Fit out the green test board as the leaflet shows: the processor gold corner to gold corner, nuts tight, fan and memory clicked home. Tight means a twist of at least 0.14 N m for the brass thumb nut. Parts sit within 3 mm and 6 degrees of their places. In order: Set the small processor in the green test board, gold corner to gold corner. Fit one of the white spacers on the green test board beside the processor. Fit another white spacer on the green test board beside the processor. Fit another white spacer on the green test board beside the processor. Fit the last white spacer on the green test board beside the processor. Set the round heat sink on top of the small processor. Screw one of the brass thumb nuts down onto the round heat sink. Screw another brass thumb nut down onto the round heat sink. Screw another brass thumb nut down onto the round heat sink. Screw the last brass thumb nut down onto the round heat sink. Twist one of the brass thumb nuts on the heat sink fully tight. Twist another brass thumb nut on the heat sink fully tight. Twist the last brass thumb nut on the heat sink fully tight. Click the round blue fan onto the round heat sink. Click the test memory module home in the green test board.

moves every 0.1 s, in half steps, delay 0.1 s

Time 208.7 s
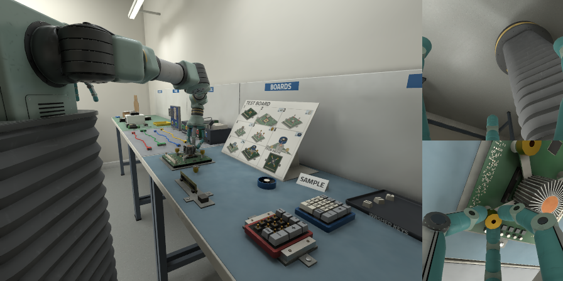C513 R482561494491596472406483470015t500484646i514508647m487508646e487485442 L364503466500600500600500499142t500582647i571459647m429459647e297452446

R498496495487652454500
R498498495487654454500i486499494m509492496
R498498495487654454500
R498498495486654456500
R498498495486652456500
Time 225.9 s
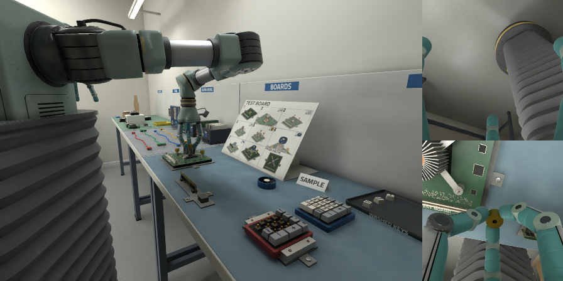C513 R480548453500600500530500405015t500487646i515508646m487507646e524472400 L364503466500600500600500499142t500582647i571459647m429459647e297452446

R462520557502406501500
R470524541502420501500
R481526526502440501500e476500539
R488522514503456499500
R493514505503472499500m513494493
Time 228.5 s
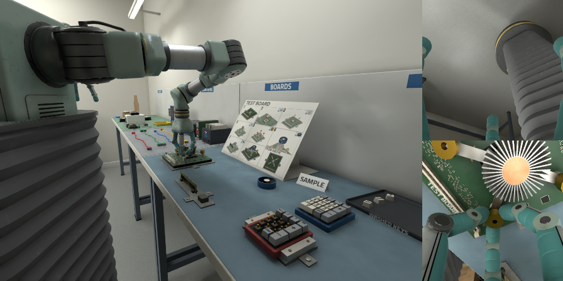C513 R472560464500600501586501449015t500487646i515508646m487508646e516473415 L364503466500600500600500499142t500582647i571459647m429459647e297452446

R498498499
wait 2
R499498497511500497500t501507497i486494493
R498498495520500493500t501507497m512494494
R499498493530500491500t501506497i487494493m511494494
R499498493534500489500t501506497m511495494
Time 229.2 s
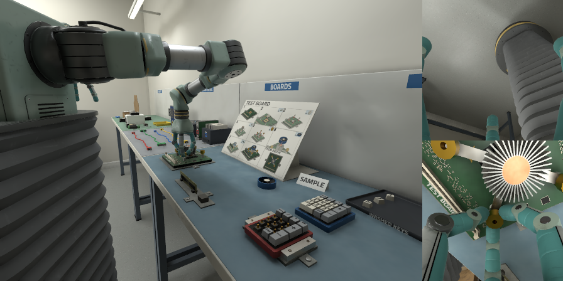C513 R472560464501600504586501449015t500487646i515508646m487508646e516474414 L364503466500600500600500499142t500582647i571459647m429459647e297452446

R499500493535500490500t501506497i487495494
R499498493535500490500t501507497m510496495
hold
R499498497516500495500
Rt501507497i486494493m509497497
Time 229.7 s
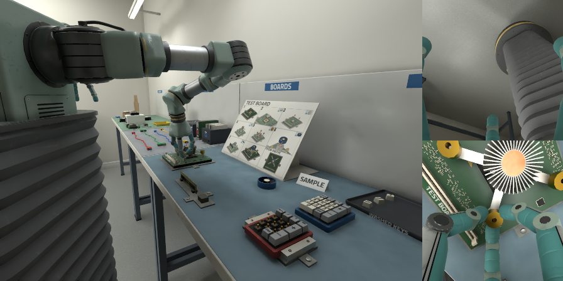C513 R473560464507597525587507450015t500486646i516508646m487507645e520475409 L364503466500600500600500499142t500582647i571459647m429459647e297452446

hold
hold
hold
R500498500504544514500
R500498500509588525500
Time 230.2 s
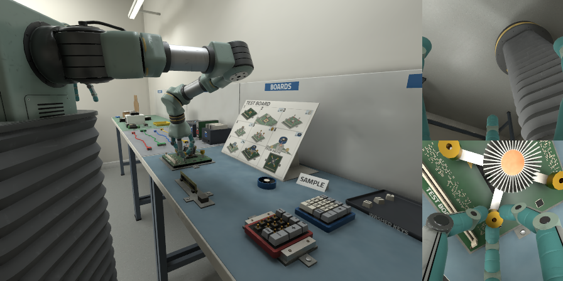C513 R473560464508596528587507450015t500486646i515508646m487507645e520476409 L364503466500600500600500499142t500582647i571459647m429459647e297452446

R500498500512626536500e503524495
R501498498512642541500t501507496m508496497
R501498498512650544500
R501498498512652544500t501508496m507496497
R501498498512652544500
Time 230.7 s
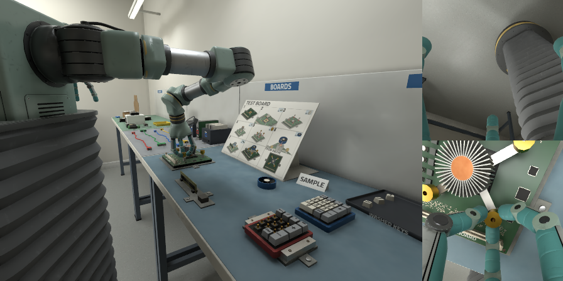C513 R473560464508596528521526406015t500485647i515507646m487507645e521480407 L364503466500600500600500499142t500582647i571459647m429459647e297452446

R499498497512652544500e504526493
R499498497514650544500
R499498497514650544500t501508497i490497496m506497498
R499498497514650544500t501507497i492498497m506498498
R497498496512652544500t501508496i491497496m508497497e500526496
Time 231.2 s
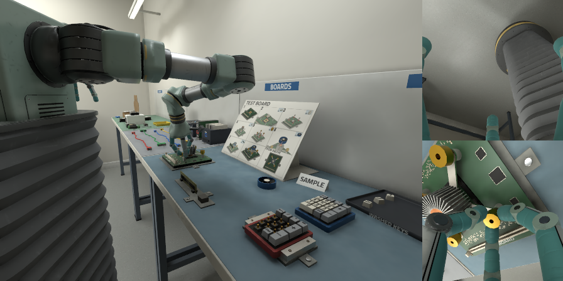C513 R473560464508596528428525436016t500484647i514507645m485507647e521485405 L364503466500600500600500499142t500582647i571459647m429459647e297452446

R497500498511652545500t501509496i490496496m510495495
R497500498512652544500t501509496m511494494
R497500498514650544500t501509496i491496496
R497498498513646542500t501509496e497526498
R497498498512622536500
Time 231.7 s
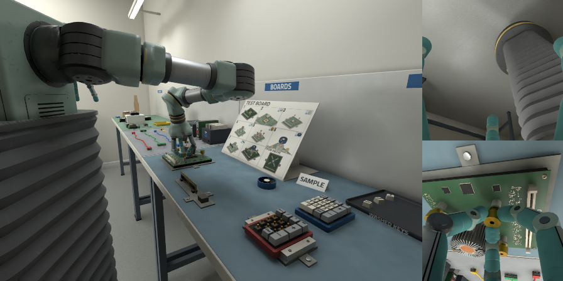C513 R473560464508596528404500528015t500485646i513507644m485508647e522490403 L364503466500600500600500499142t500582647i571459647m429459647e297452446

R497498498510594528500
R496498500506570522500
R496498500506558517500t501508496i492496496e494540494
R496498500505552516500e492566486
R496498500506548515500e486588481
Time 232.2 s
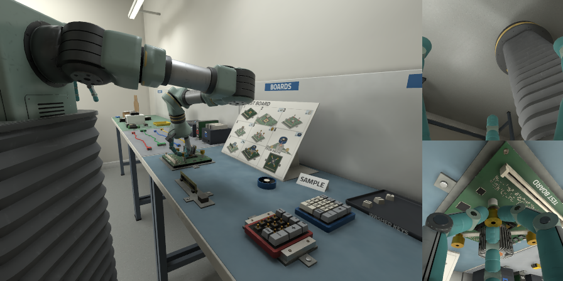C513 R473560464508596528437483576015t500486646i514508645m485509647e522494402 L364503466500600500600500499142t500582647i571459647m429459647e297452446

R497498498503534511500m512492493
R496498500503520506500
hold
R496498500
hold
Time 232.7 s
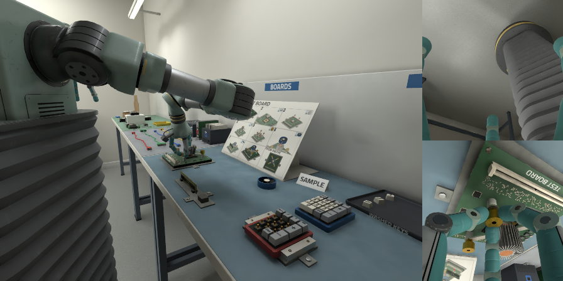C513 R473560464508596528453479586015t500486645i514508645m485508647e520504400 L364503466500600500600500499142t500582647i571459647m429459647e297452446

Ri490496496
Rt500505498i493497497m508495495
R496496500t500501500i498499500m502498499
R496496500499488497500t500499500i501500500m499500500
R496496500497448485500t500498500i502501500m498501500
R496496500493402471500t500497500i503501500m498502500
R498496499490366460500i502501500
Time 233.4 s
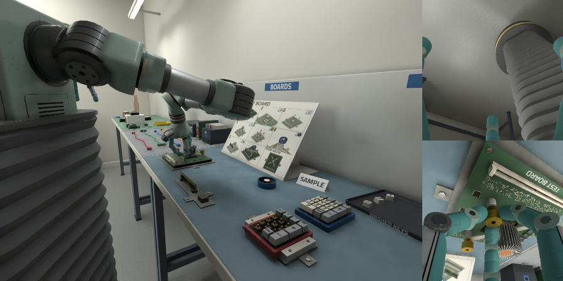C513 R473560464507596528448480583019t500484646i515509646m483508647e520504400 L364503466500600500600500499142t500582647i571459647m429459647e297452446

R498496499489348455500i500500499
R498496499487340454500i498499499m499504500
R498496499485340453500m499502500
R498496499487338454500
R498496499488338452500
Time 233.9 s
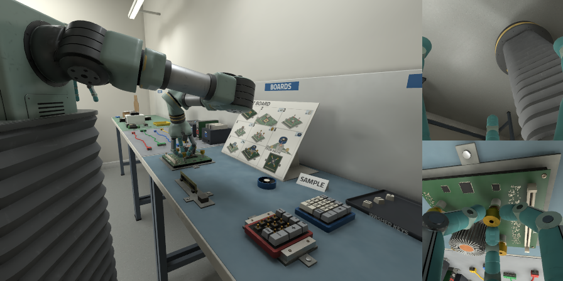C513 R473560464508596528400506507022t500482646i516509645m482510647e521499401 L364503466500600500600500499142t500582647i571459647m429459647e297452446

R499496497488338452500
R499496497488340452500
R499496497488340452500
R498496499488340452500i500500501e499470513
R497498498488338452500
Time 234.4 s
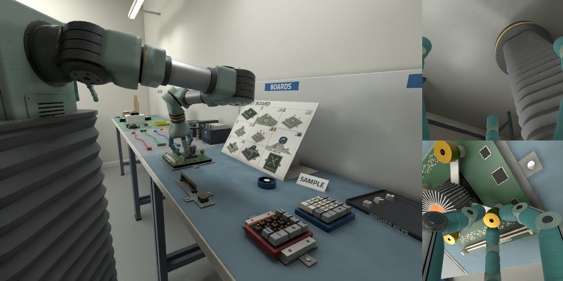C513 R473560464508596528450528418022t500481646i515509645m482511647e522494402 L364503466500600500600500499142t500582647i571459647m429459647e297452446

R497498498486338451500
R499496497486338451500
R499496497486340451500i499499499
R499496497487340454500
R497498496487340454500t500499500i501500500e499468511
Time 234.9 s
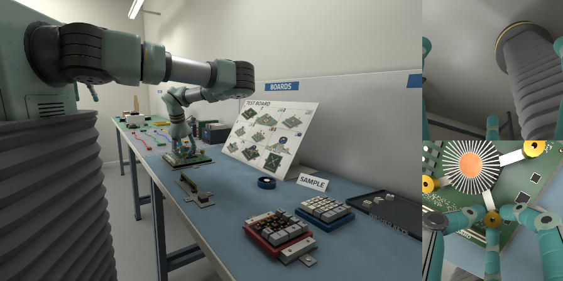C513 R473560464508596528554520418022t500482646i516509646m482511647e522489404 L364503466500600500600500499142t500582647i571459647m429459647e297452446

R498498499487338454500
R498496499488338452500i501500500
R498496499486338451500
R498496499488340452500
R497496498486340451500
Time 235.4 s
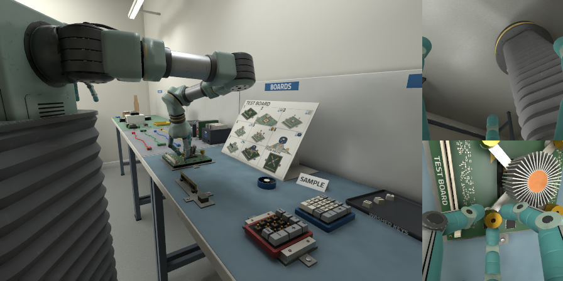C513 R473560464508596529599490507023t500481646i516510646m482511647e521483405 L364503466500600500600500499142t500582647i571459647m429459647e297452446

R498498499485340453500
R498498499485338453500e490466517 Le503502502
R499496497487338454500
R499496497487338454500t500499500i501501501
R497496496489350455500
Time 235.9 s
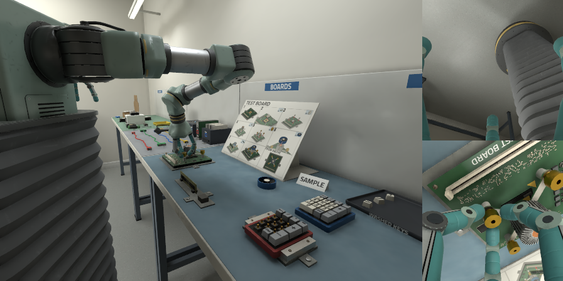C513 R473560464507596528536471589024t500481646i517509645m482511647e520477408 L364503466500600500600500499142t500582647i571459647m429459647e297452446

R497496496491390467500
hold
R498498499498472492500
Rt500499500i501501500
hold
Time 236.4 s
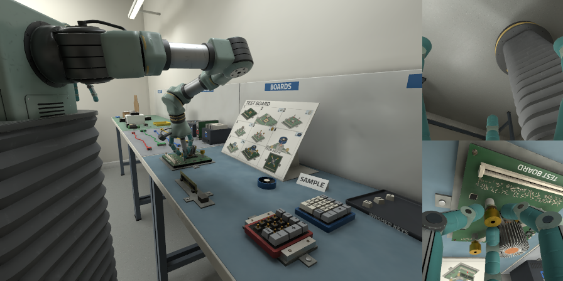C513 R473560464507596528467476591025t500480646i518510646m482511647e519473409 L364503466500600500600500499142t500582647i571459647m429459647e297452446

hold
Rt500504500i496498500m505497499
R497498496i496498500
Rt500504500i496498500
R497500496501508503500t500499500i496498500m501500500
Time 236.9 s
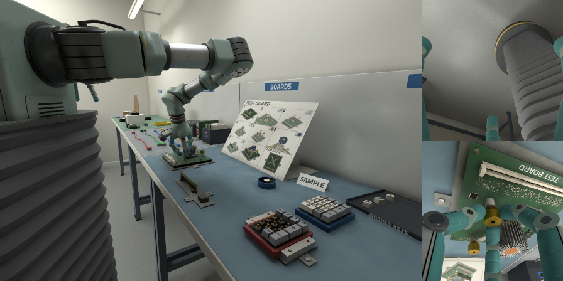C513 R473560464507596528465476591020t500482646i515509646m485509647e519473409 L364503466500600500600500499142t500582647i571459647m429459647e297452446

R497500496504548514500i496498500m499500500
R499500497508592527500t500501500i500499500m501499500
R499498497511630538500t500505498i496497497m506496497e502524497
R499498497512650544500t500508497i492496495m510494495
R499498497513658546500t500507497i490496495m510494495
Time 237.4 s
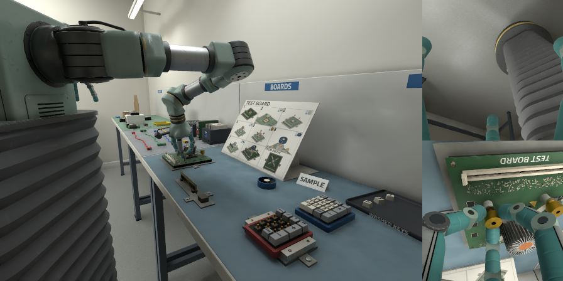C513 R473561464507596528511471595017t500483646i515507646m485509647e520476408 L364503466500600500600500499142t500582647i571459647m429459647e297452446

R499496497513660546500i489496495m510493495
R499496497513662546500t500506497i488496494
R499496497513662546500t500505498i489497495m507494496
R499496497515662547500t500504498i489498495m505495497
R497496496515660547500t500504499i490499496m504495498
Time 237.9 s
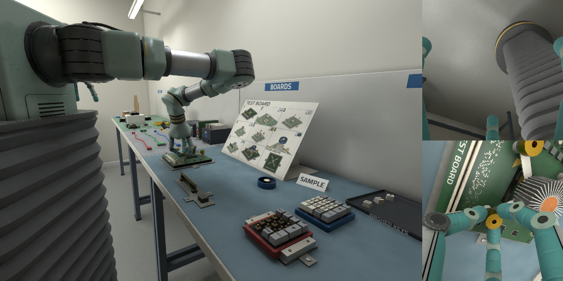C513 R473561464508596528593483532016t500484646i515505646m488509645e521482406 L364503466500600500600500499142t500582647i571459647m429459647e297452446

R497496496515660547500t500504498
R498496499514660549500i489501495m503495498e501524494
R499498497514662549500t500505498i487499495m504494498
R498498499515662547500t500506497i486498493m505494497
R497498496513662546500t500505498i489499496m504496499
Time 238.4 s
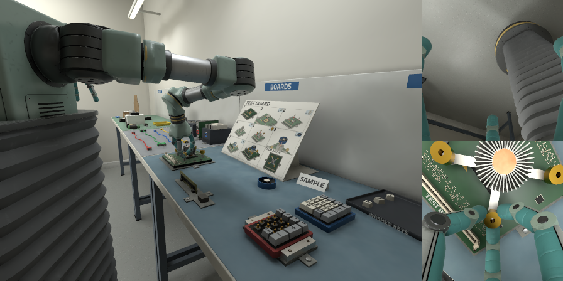C513 R473560464508596528575513435016t500483646i515506646m487508645e522487404 L364503466500600500600500499142t500582647i571459647m429459647e297452446

R497498498513662546500i490499496
R497498498513662546500t500507497i489499496m506496498
R497498498515662547500t500508496i489498495m508495496
R497498498515660547500t500509496i488498495e497524496
R497498498515660547500i489498495
